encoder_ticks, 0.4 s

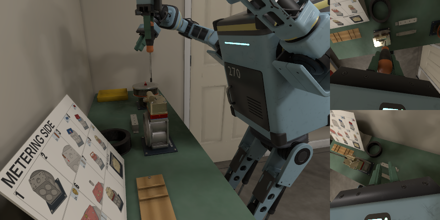R joints 145 73 -104 121 -81 65 18, 466 -282 1212, 54 35 -77, 54 -84 0, 20. L joints 147 0 -103 67 -48 95 41, 447 -44 1269, 0 -1 -100, -39 -92 1, 29. Torso joints 478. Base. Camera 556 735 1276, -19 -92 -35, -98 21 -3
3694,2875,862,3426,1129,2785,2255,20,3720,2045,871,2806,1503,3125,2513,29,478,0,0,2048

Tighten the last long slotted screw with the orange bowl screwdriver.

3695,2875,862,3426,1130,2785,2256,20,3757,1980,771,2740,1592,3088,2970,11,478,0,0,2048
